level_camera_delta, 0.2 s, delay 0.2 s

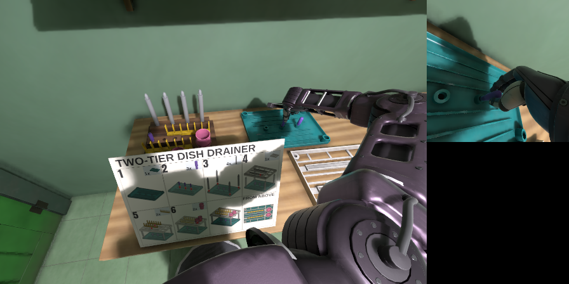R 333 494 529, 16 99 -3, 42 -4 91, 8, tips 12 26 104, 21 47 105, 6 46 105, -8 36 47, -18 35 42. Base. Camera 565, 0 78 62, 100 0 0

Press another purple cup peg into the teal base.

R500511501500500500492t504513496i497490496m500498499r500500500l500500500 B500500500
